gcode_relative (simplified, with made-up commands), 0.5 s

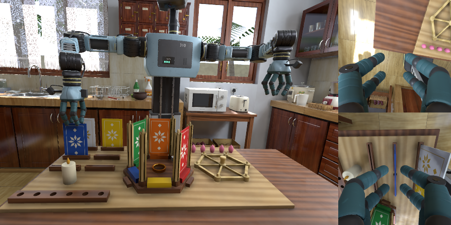R 359 -460 171, 3 0 -100, -98 18 -3, 18, tips 19 -17 131, 19 17 131, -19 17 131, -19 -17 131. L 445 372 304, 0 0 -100, 0 -100 0, 32, tips 19 24 131, 19 -24 131, -19 -24 131, -19 24 131. Base. Camera 1060 -259 347, -95 24 -20, 23 97 4

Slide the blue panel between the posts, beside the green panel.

T1 G91 G1 X-0.2 Y0.2 Z-12.6 A0.2 B0.3 C-0.1 S18.8
T2 G91 G1 X0.0 Y0.0 Z0.0 A0.0 B0.0 C0.0 S32.5
